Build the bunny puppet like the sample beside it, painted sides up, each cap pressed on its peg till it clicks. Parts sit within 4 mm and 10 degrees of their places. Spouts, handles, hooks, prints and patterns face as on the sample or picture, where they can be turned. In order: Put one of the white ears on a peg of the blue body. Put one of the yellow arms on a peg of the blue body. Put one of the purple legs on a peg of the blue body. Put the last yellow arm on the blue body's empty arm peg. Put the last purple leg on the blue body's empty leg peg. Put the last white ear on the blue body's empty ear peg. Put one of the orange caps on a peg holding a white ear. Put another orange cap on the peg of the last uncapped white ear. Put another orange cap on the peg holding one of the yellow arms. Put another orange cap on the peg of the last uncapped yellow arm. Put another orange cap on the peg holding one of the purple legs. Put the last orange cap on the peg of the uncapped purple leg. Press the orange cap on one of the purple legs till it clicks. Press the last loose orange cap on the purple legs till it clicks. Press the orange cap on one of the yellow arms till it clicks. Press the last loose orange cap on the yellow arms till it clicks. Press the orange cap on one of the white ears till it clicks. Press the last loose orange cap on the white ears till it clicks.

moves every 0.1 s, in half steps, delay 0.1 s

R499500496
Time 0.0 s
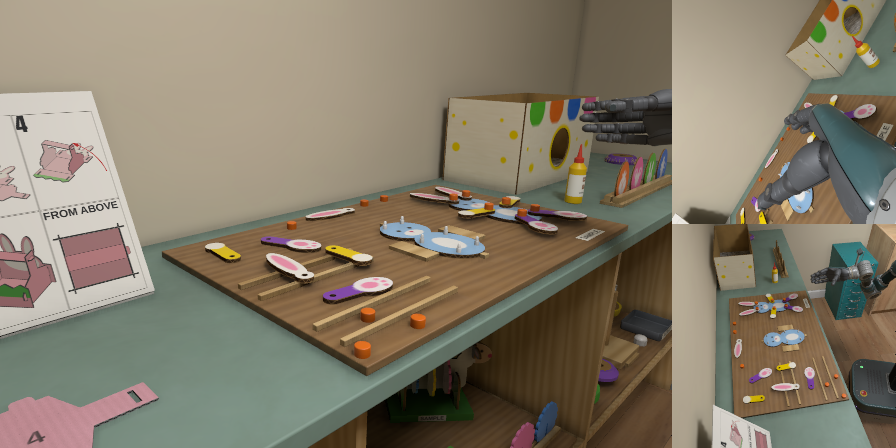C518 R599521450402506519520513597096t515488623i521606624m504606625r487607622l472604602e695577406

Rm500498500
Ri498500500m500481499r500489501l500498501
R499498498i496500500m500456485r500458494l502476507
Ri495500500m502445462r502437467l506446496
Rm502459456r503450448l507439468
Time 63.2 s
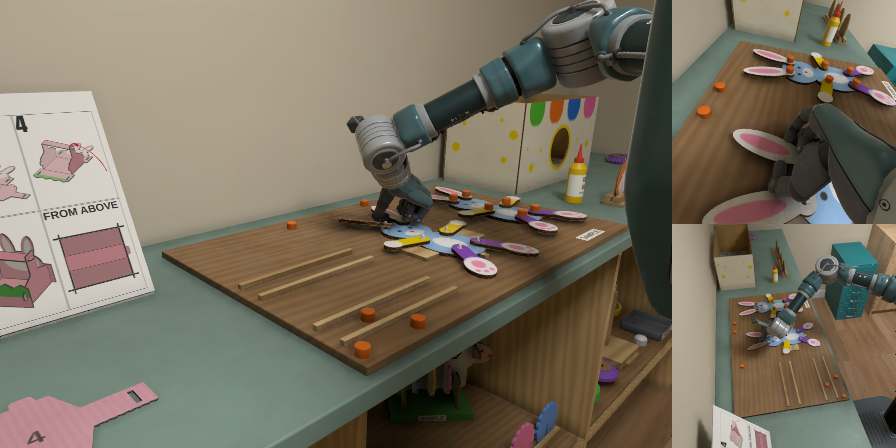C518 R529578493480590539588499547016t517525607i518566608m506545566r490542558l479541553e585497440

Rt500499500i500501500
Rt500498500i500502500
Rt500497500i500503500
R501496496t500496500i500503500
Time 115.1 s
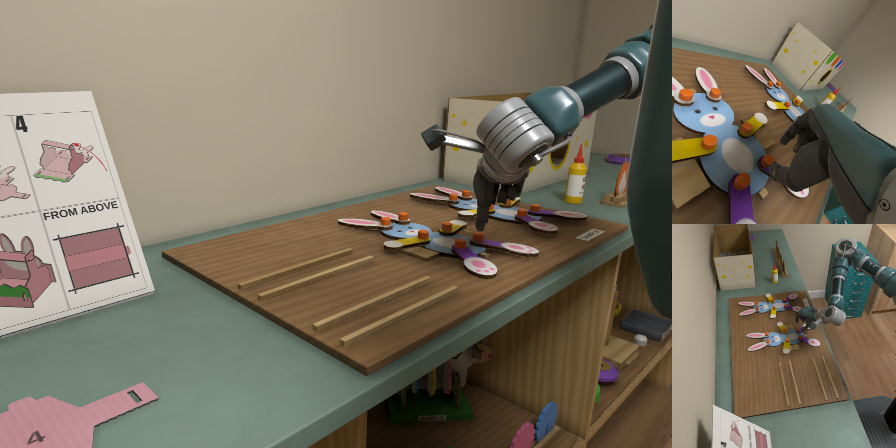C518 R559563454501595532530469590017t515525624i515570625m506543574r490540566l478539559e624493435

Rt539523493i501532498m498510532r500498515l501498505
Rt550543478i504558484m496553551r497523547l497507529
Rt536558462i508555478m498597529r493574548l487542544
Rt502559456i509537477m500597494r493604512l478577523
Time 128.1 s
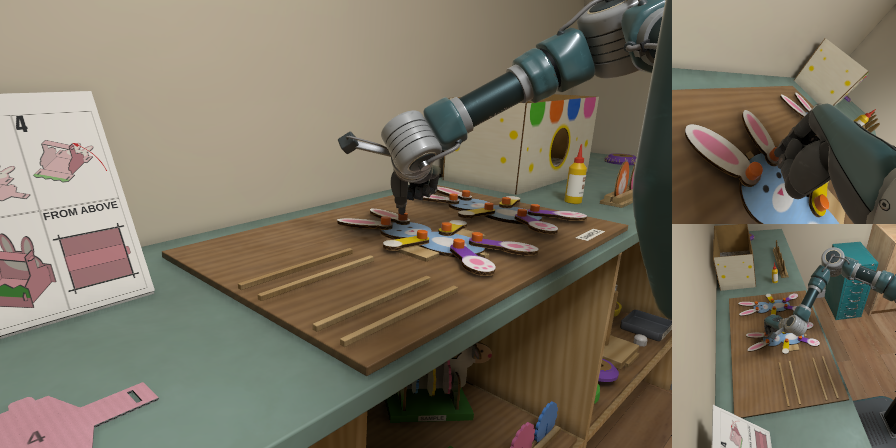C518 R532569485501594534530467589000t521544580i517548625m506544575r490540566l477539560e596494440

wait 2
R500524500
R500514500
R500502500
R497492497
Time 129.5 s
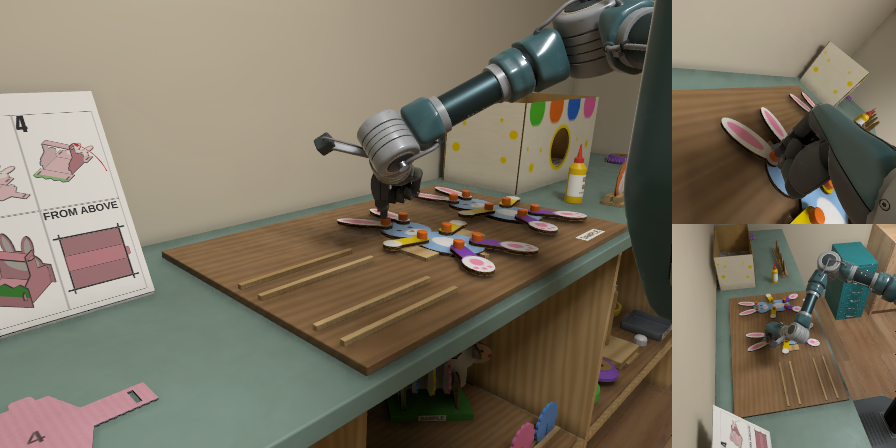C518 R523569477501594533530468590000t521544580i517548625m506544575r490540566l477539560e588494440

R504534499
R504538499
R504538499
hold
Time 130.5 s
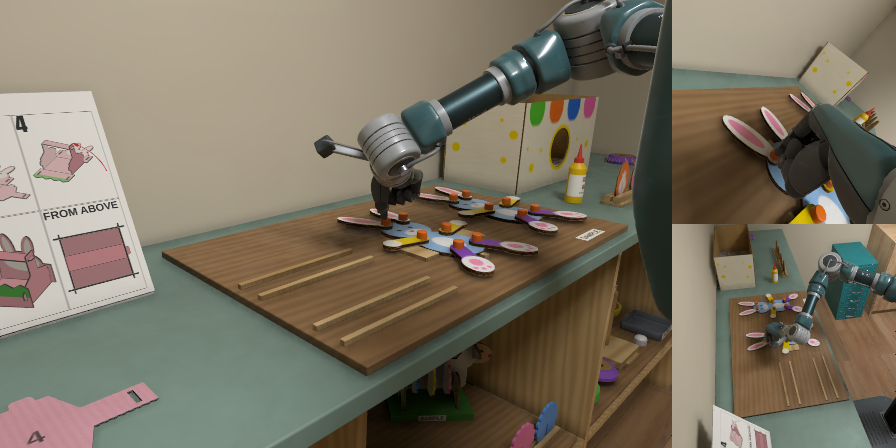C518 R523570477501594534530467590000t521544580i517548625m506544575r490540566l477539560e588495440

R503492501i500498499
R497484511
R492478528i500499500
R490484546i500502501
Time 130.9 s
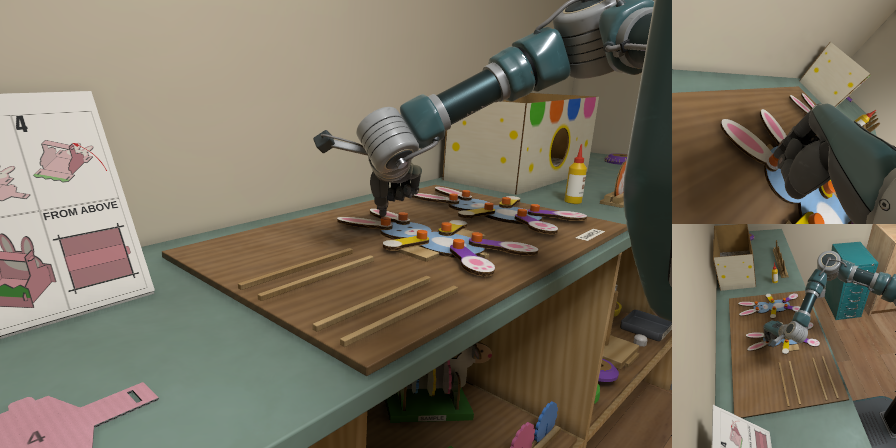C518 R522567482501595532530469590000t521544580i518546624m506544575r490540566l477539560e589493440

R487498557
R487514557
R489524548
R494532527
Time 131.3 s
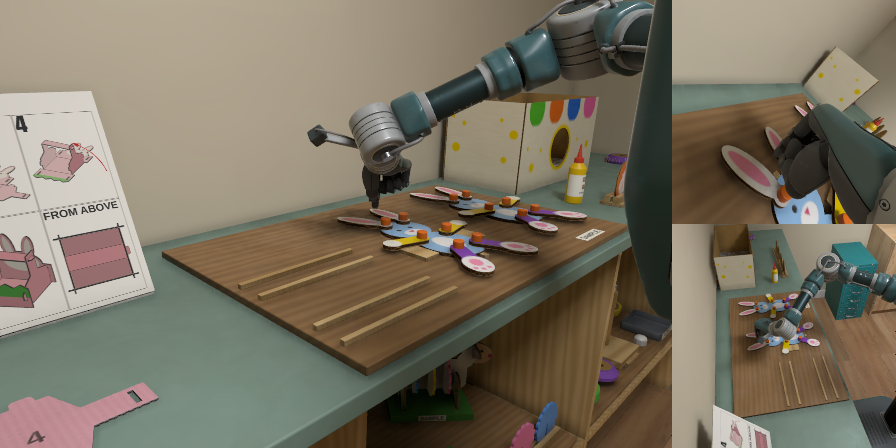C518 R519570493502595532530469590000t521544580i518548624m506544575r490540566l477539560e585496440

R498532507
R501522497
hold
hold
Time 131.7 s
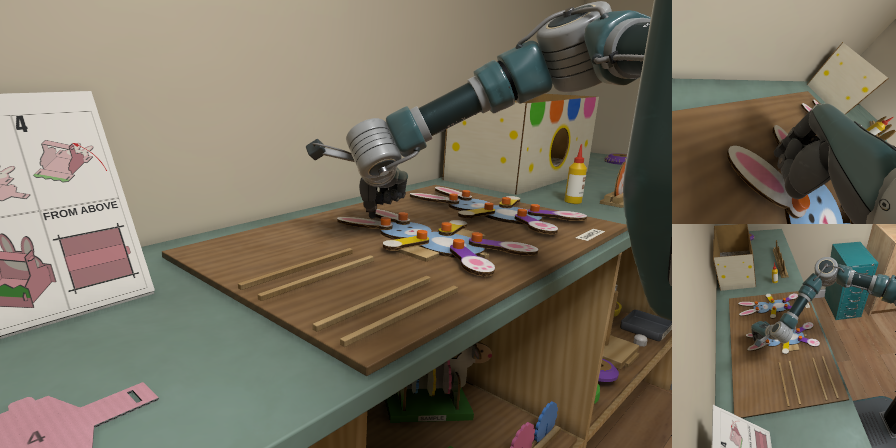C518 R519574493501595532530469590000t521544580i518548624m506544575r490540566l477539560e584498440

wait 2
R503498501
R506498504
R508500506
R508500504
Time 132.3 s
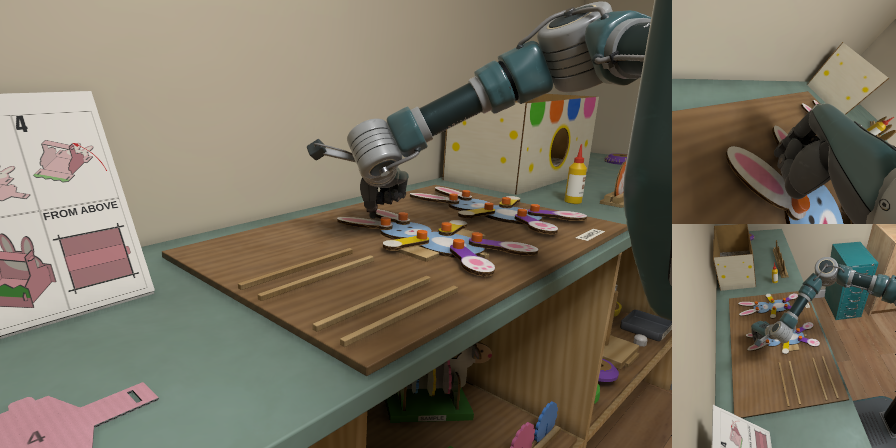C518 R520574495501595532530469590000t521544580i518548624m506544575r490540566l477539560e585498440

R508500504
R508498504
R505498503
R502498499
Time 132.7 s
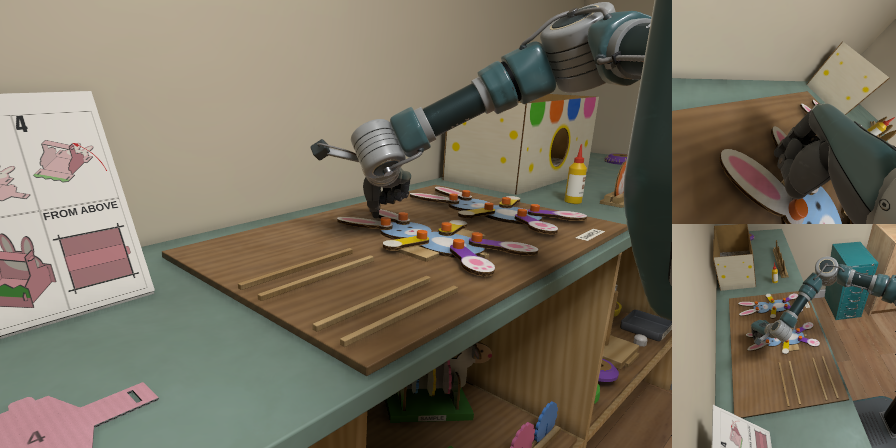C518 R522574496501595532530469590000t521544580i518548624m506544575r490540566l477539560e586498440

hold
hold
hold
R496480495e497486499
R497460492
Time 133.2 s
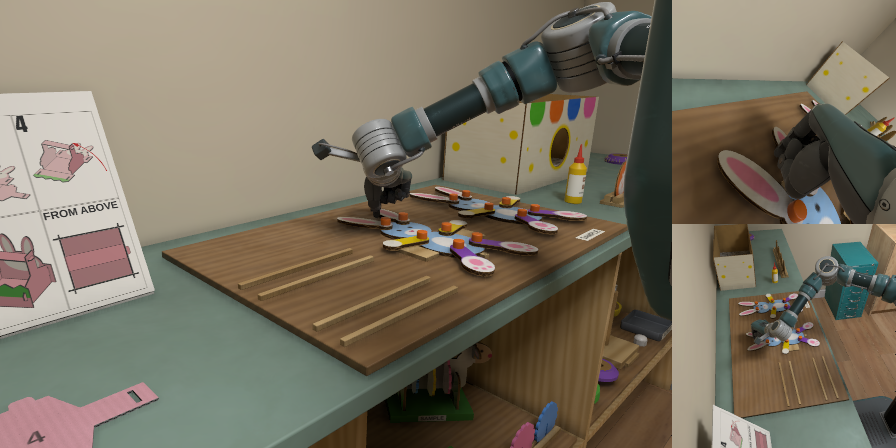C518 R521573496501595532530469590000t521544580i518548624m506544575r490540566l477539560e586497440

R511446482
R536444469
R558442458
R571442447
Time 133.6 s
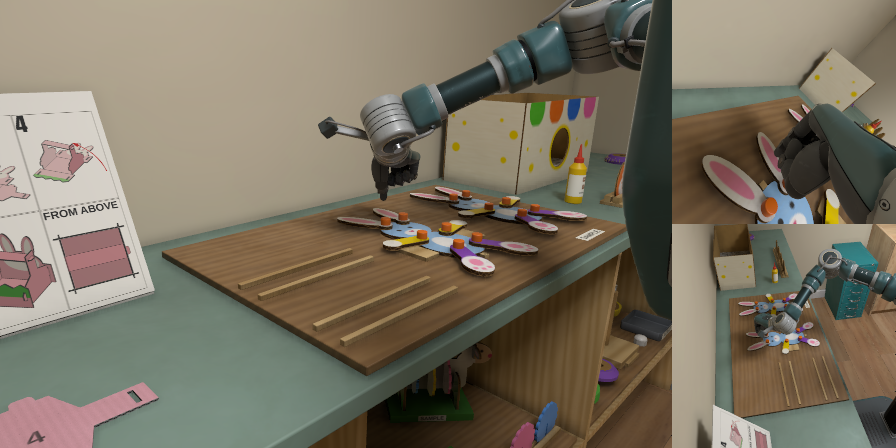C518 R530560489501595533530469590000t521544580i518548624m506544575r490540566l477539560e595491440

R577446439
R577452434
R579456434
R581458433
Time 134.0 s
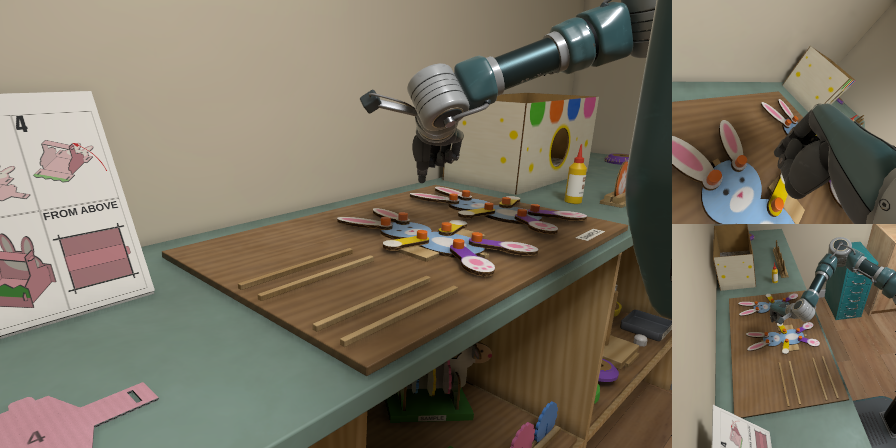C518 R544551478501594533530468590000t521544580i518548624m506544575r490540566l477539560e615487437

R581458433
R577458434e588506467
R564464445
R548474459
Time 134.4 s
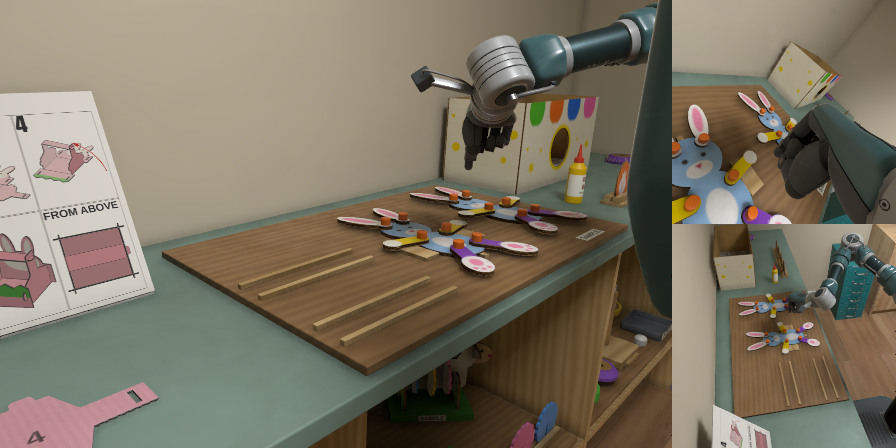C518 R561542464501594533530469590000t521544580i518548624m506544575r490540566l477539560e633488430

R526488477
hold
R499498498
R499498498
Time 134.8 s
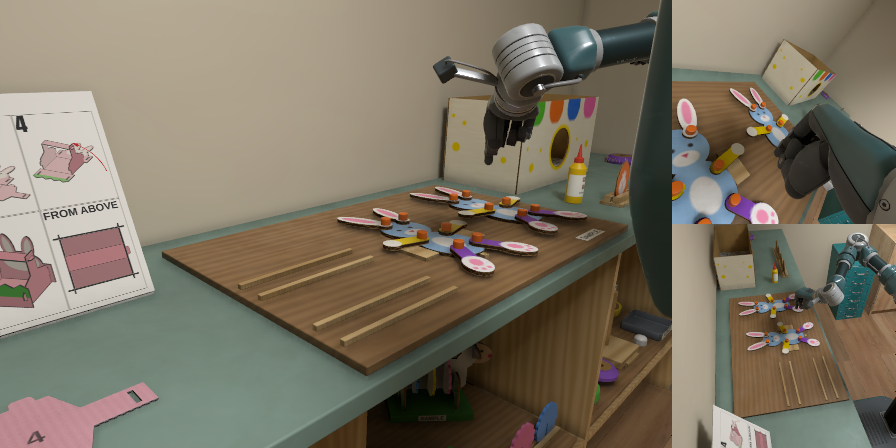C518 R563541462501595532530469590000t521544580i518548624m506544575r490540566l477539560e636490429

hold
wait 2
R501498496
hold
hold
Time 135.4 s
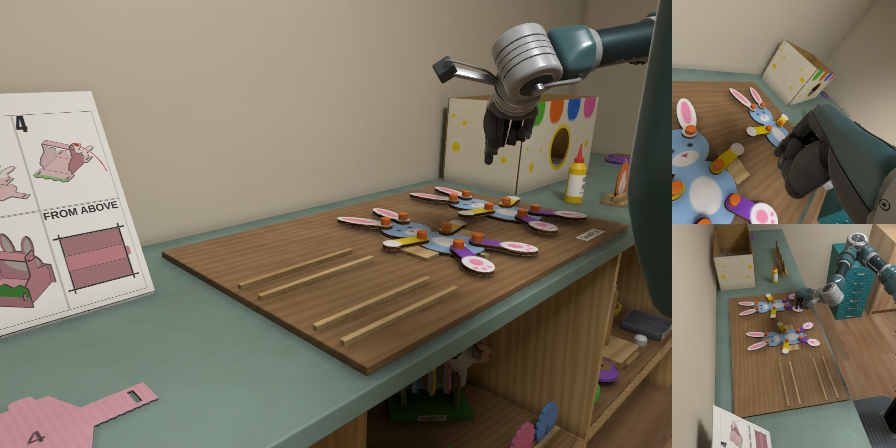C518 R563541462501595532530469590000t521544580i518548624m506544575r490540566l477539560e636490429

hold
Rt500500502i499503501
Rt499498518i498518504m500501511r500499505l500499501
Rt497481538i500538504m498514534r499502526l501497515
Rt495458540i503547500m498537546r498529550l499510539
Rt495448523m498557536r498557548l495544546
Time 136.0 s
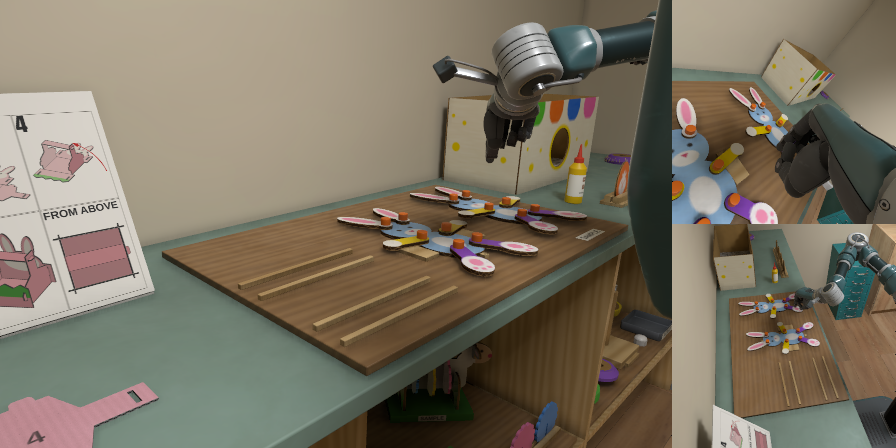C518 R563541462501595532530469590028t518527618i517583629m504557609r489543596l478536578e636490429

Rt498463506i504522495m500542516r499557527l494566525
Rt499481498m500524502r499540505l496549504
Rm500512500r500518498l499525493
Rr500508498l500509496
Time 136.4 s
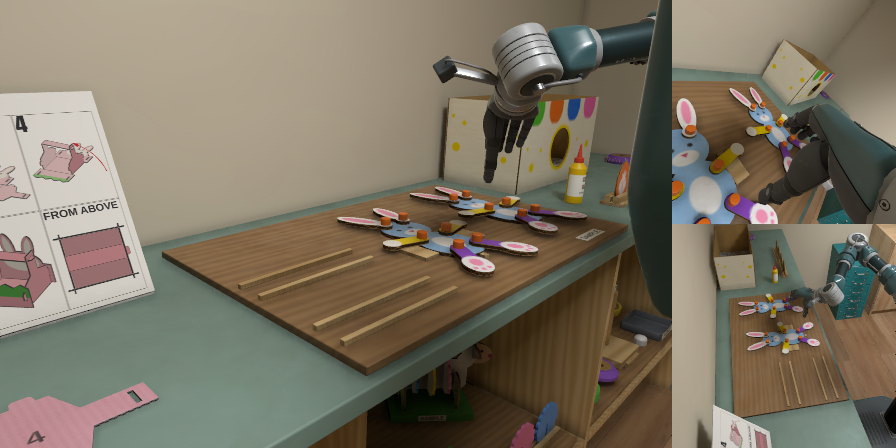C518 R563541462501595532530469590096t515489623i521601626m504602625r488604623l472599605e636490429

Rm500504500
Rt500499500
hold
hold
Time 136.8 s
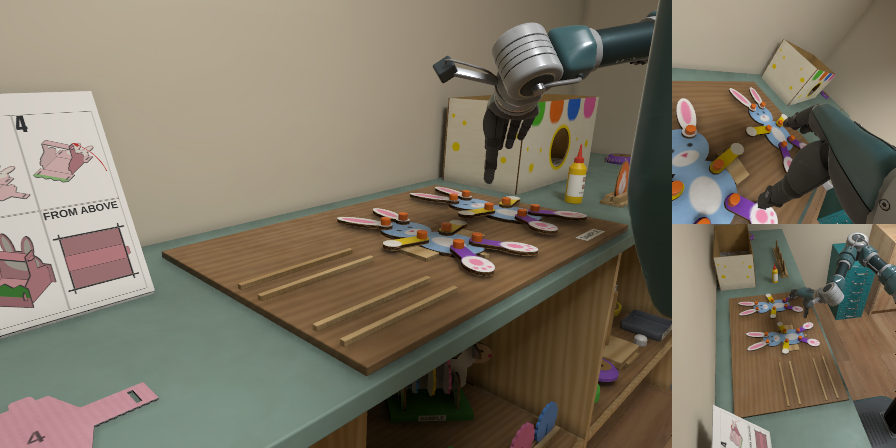C518 R563541462501595532530469590096t515487623i521601626m504606625r488607621l472604602e636490429

hold
hold
hold
hold
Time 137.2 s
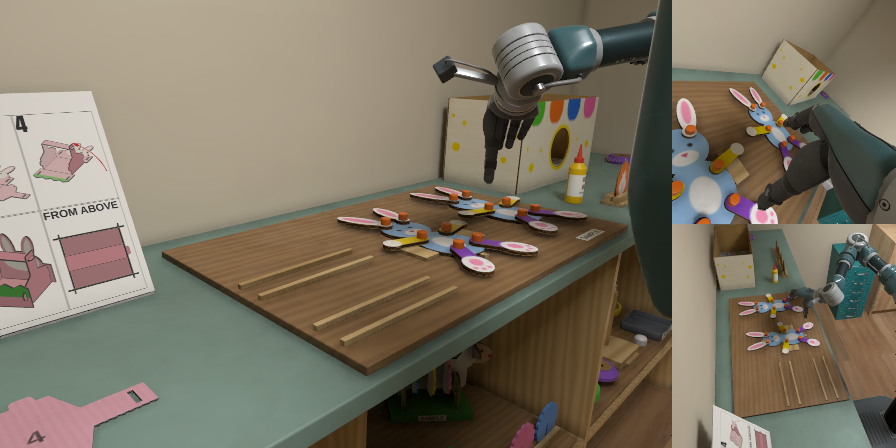C518 R563541462501595532530469590096t515488623i521601626m504606625r488607621l472604602e636490429

hold
hold
hold
hold
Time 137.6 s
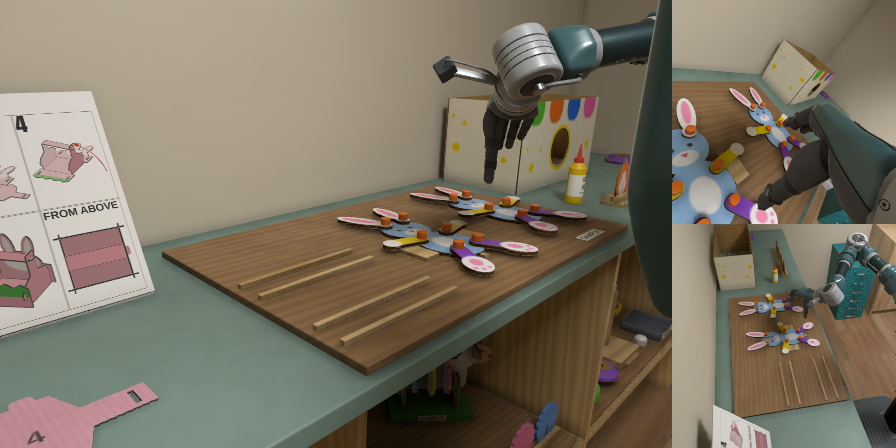C518 R563541462501595532530469590096t515488623i521601626m504606625r488607621l472604602e636490429

done
